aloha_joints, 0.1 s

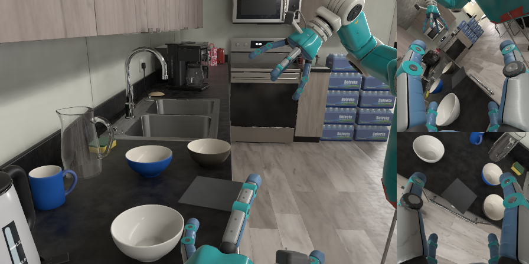R joints -16 90 59 144 -85 85 -25, 313 -377 343, 67 7 -74, -14 -96 -22, 126, tips 0 -73 123, 72 0 123, 0 72 123, -72 0 123. L joints 33 25 -11 92 -61 90 -152, 401 103 221, -35 -93 -7, -94 35 1, 126, tips 0 73 123, 73 0 123, 0 -73 123, -73 0 123. Torso joints 540. Camera 433 417 456, 8 -95 -31, -100 -8 0
[0.570, 0.442, -0.192, 1.611, -1.059, 1.569, -2.658, 1.00, 0.000, 0.073, 0.123, 0.073, 0.000, 0.123, 0.000, -0.073, 0.123, -0.073, 0.000, 0.123, -0.283, 1.565, 1.025, 2.509, -1.475, 1.479, -0.437, 1.00, 0.000, -0.073, 0.123, 0.072, 0.000, 0.123, 0.000, 0.072, 0.123, -0.072, 0.000, 0.123, 0.540]

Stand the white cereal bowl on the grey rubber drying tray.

[0.569, 0.442, -0.193, 1.612, -1.059, 1.569, -2.658, 1.00, 0.000, 0.073, 0.123, 0.073, 0.000, 0.123, 0.000, -0.073, 0.123, -0.073, 0.000, 0.123, -0.283, 1.563, 1.026, 2.509, -1.475, 1.480, -0.438, 1.00, 0.000, -0.072, 0.123, 0.071, 0.000, 0.123, 0.000, 0.071, 0.123, -0.071, 0.000, 0.123, 0.540]
